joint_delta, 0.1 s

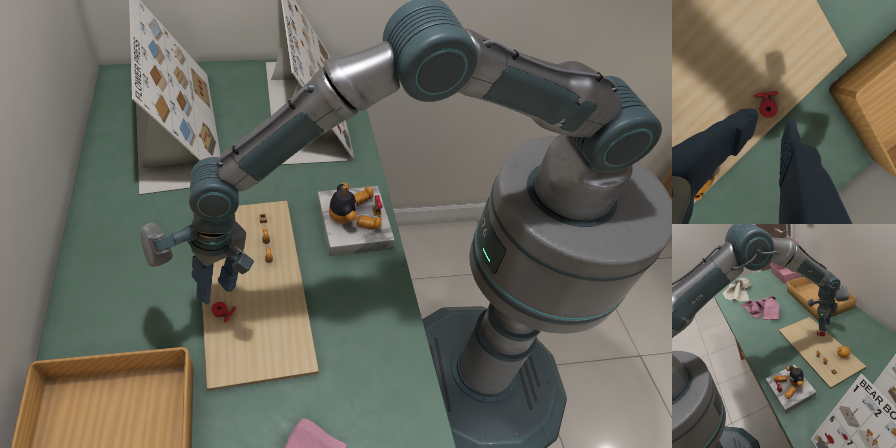R joints -10 58 73 9 39 56, 739 148 81, 16 13 -98, 78 59 20, 34. Torso joints 249. Base. Camera 585 723 970, -8 -63 -77, -100 6 5

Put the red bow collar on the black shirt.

R500502501501496499500 B500500500
